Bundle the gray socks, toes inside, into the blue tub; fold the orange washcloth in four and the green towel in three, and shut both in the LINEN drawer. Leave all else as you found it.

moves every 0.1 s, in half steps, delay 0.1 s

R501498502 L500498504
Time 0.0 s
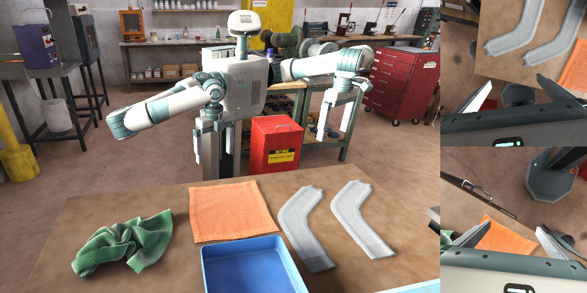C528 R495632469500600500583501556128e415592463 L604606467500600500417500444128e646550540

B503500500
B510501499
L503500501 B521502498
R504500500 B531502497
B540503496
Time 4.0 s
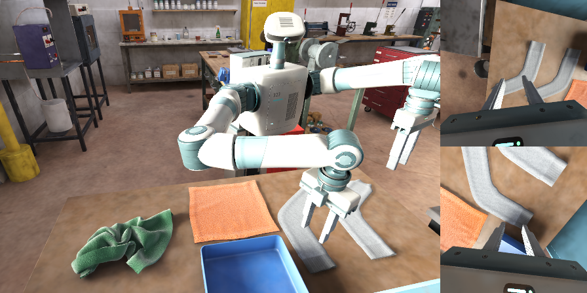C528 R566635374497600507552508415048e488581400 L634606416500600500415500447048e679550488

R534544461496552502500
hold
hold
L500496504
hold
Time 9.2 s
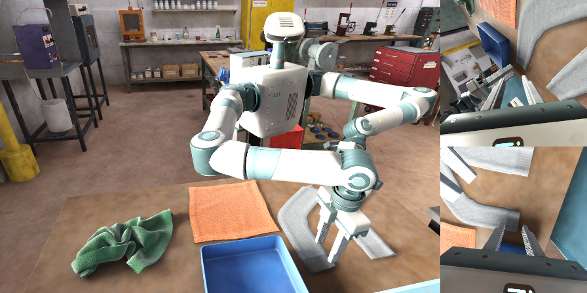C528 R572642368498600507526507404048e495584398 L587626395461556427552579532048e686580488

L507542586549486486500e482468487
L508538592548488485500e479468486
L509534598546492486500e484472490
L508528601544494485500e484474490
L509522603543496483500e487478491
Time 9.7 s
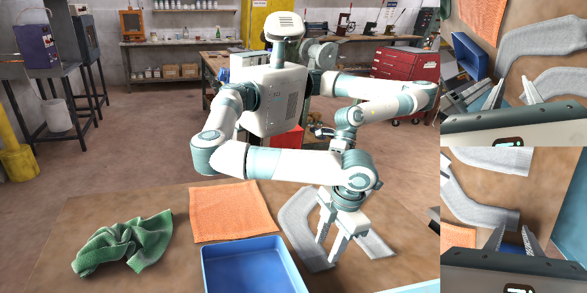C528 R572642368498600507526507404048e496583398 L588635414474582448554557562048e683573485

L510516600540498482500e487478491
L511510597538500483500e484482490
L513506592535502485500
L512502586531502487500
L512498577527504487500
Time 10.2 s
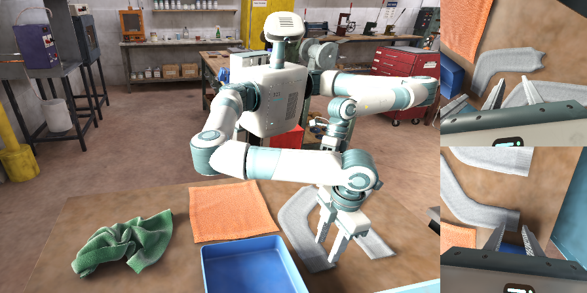C528 R572642368498600507526507404048e496583398 L591638435485595474559530575048e680568483

L513496570525504487500
L513494561521504489500e491494496
L510494551518502491500e493500495
L507494541514502493500
L506496530511502495500
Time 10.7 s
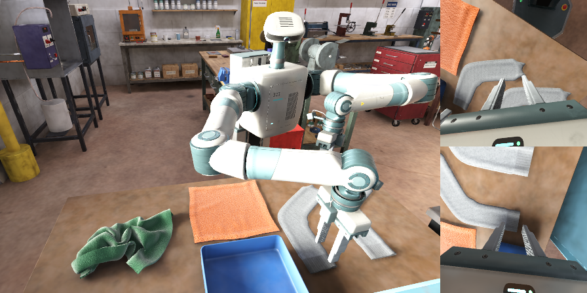C528 R572642368498600507526507404048e496583398 L593637449494599491563511577048e678564482

L504496521507502496500
L502498513
hold
L502498504
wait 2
R500520504 L500532504500498500500
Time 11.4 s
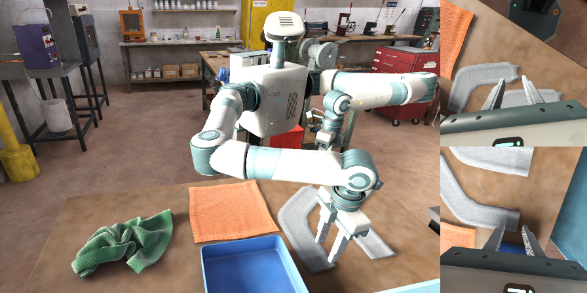C528 R572642368498600507526507404048e496583398 L594637451495600494564507577048e677564482

R503544505 L499566507
R504562507500498500500 L497590508
R504564507 L499590507
R503560505 L498578505
R500552504 L500562504
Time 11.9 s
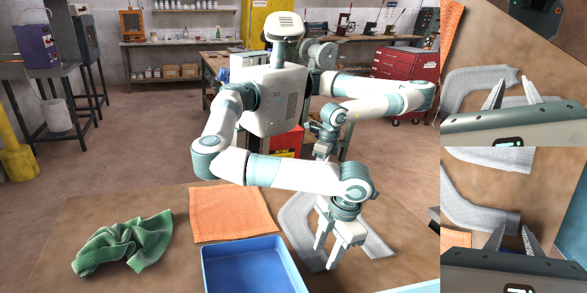C528 R572652368498600507527507404048e495589398 L594652452495600495563507577048e677575480

R500534504 L500538504
hold
hold
hold
R498504510 L496508497
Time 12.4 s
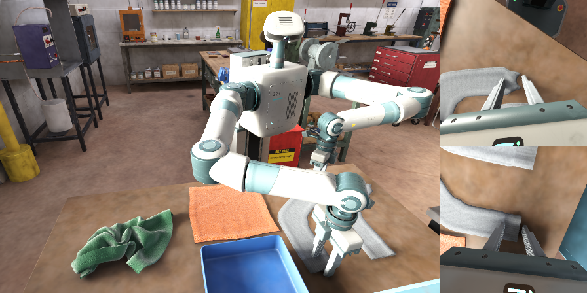C528 R572657369498600506527506404048e495591398 L594657452496600495563507577047e677578480

R496504518503500501492 L491508491498498501492
R495502525 L486508485
R492502529504500500482 L482506478496498502480
R492500529 L478504475
R492500524 L483504479
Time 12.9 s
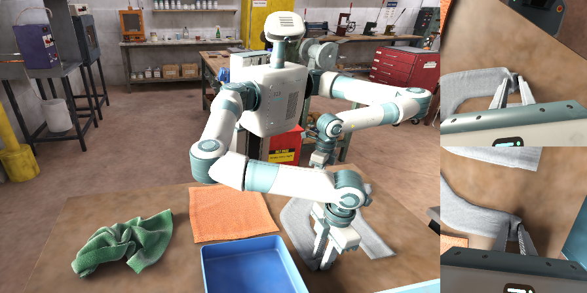C528 R572658371498600506527506404023e494591399 L592657451497600496563505578024e674578478

R494500519
hold
L496504496
R499500503501500502490 L496504497498500501490
R499500503500500500490 L496504497498500501490
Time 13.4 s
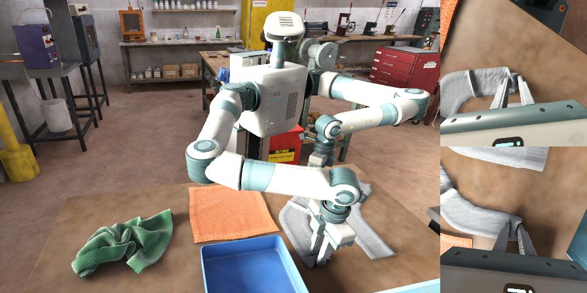C528 R571658374498600507527507404024e492591399 L590657448496600495562506578025e672578477

R501500502500500500493 L497504499496500502490
R501500502500500500493 L501504502498500501493
R501500502500500500495 L501504502498500501493
L502504504500500500495
hold
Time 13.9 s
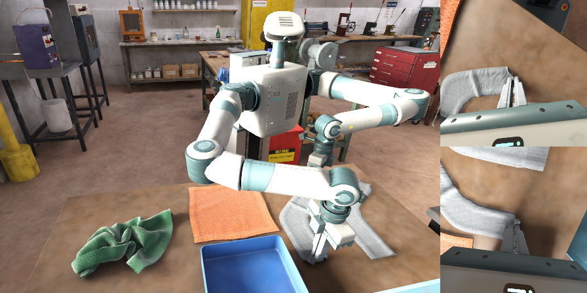C528 R570658374498600507527507404004e492591399 L590657447496600494563508578006e673578477

hold
hold
R501500502500500500490
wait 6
R512474505 L515478508502502499500
R524450508498502501500 L530454510
R542430512 L545434513
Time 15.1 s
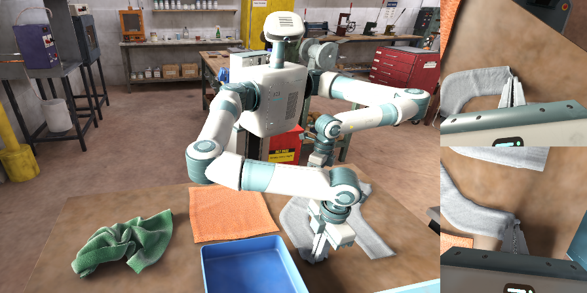C528 R571656374498600507527508404003e493590399 L591656448496600494563507577003e675577479

R555428515 L558430518500502500500e547452541
R565438519500502500500 L571438520
R574448519 L580448520
R582460521500502500500 L589462522500502500500
R587470521500502500500 L595474524
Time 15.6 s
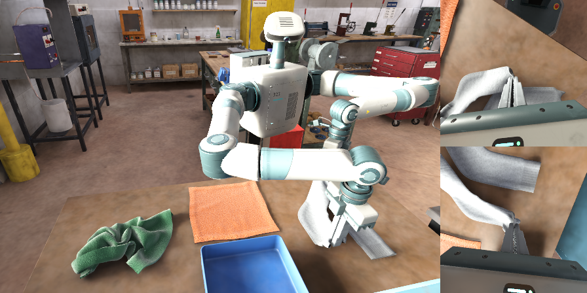C528 R583644377498600507526507404003e503585397 L603644450495600494564508577003e684569487

R590486524500504500500 L599486524502502499500
R590498524 L599498524502502499500
R587512521 L595512524
R581524520497502499500 L590524524500502500500e557522574
R572536520 L581536522e549528567
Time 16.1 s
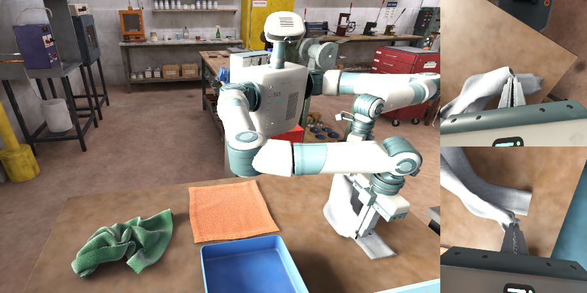C528 R604642382498600508523508403003e524584397 L626642455495600494565507576003e702570506

R564544517499502498500 L570544519500502500500e540528558
R552552514499502498500 L557552516e528536542
R538554510 L543552510499502498500
R523538506 L526538507
R510520506500502500500 L511520504499502498500
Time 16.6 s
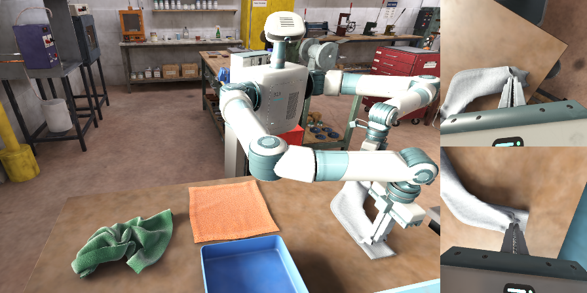C528 R616651384498600507522507403003e533588399 L639651458495600495566508575003e708576515

hold
hold
hold
hold
L499498503
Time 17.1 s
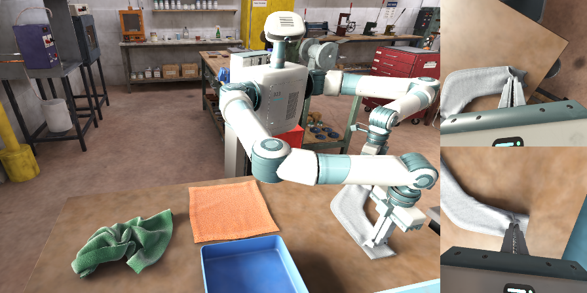C528 R617654385498600507522507403003e535590399 L641654459495600494567507574003e709577516

R497496499
L496498502
hold
hold
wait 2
R500494491 L505494511
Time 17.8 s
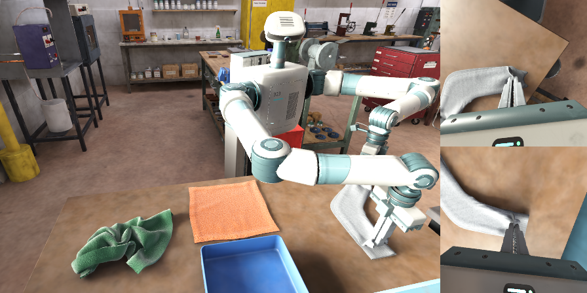C528 R617653385498600507522507403003e535590399 L640654459495600494567507574003e709577516

R502490481500500500510 L512490519500500500510
R504488473 L519486524
R502482472497500499530 L518484522500500500540
R487460475492500497500 L510470511499500503540
R466434477487502497514 L497458499497500504519
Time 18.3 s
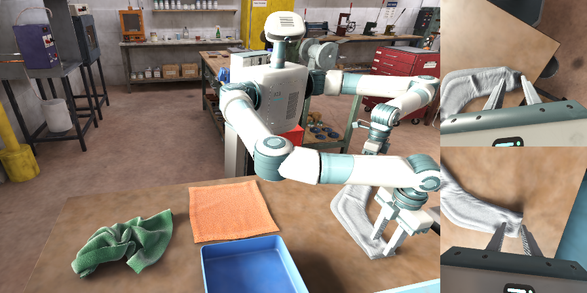C528 R617651380498600507522507403041e536589400 L643652462495600494567508574053e711577520

R438430475487502497500 L491462496
R418442474
R403462472
R398472471
R393478469500500500500
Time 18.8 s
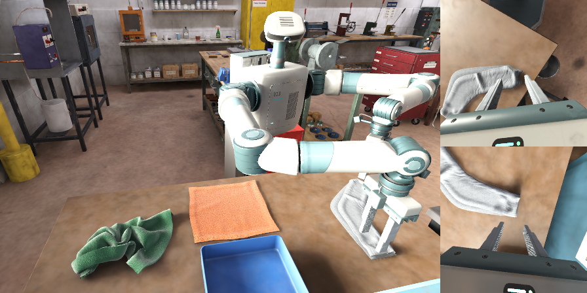C528 R602639374500600500521500402055e523582397 L643646461494600493567509574062e711574521

R391480470
R392480472
R397480473
R428486482
hold
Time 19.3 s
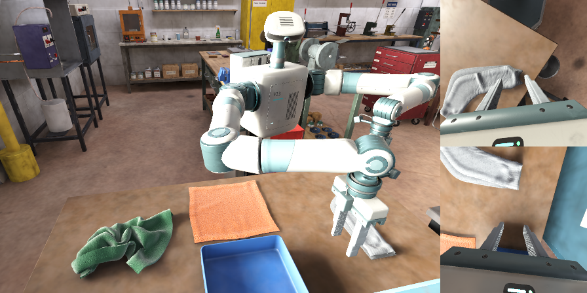C528 R578635367501600500521500402055e499581398 L642646461494600493566509574062e711574521

R491496500
hold
hold
R499498503
hold
L501512502
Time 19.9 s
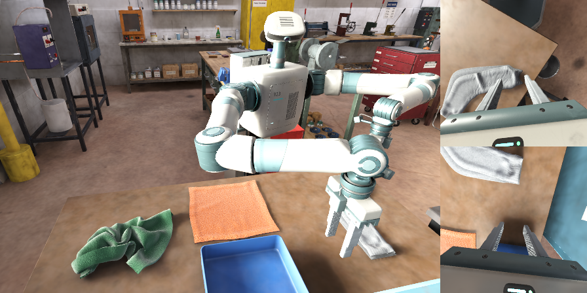C528 R577635366500600500521500402055e499581398 L643647461494600493566509574062e711574521

L504538498500498500500
L506556499500496500500
L504558500
L503542501
L499522503
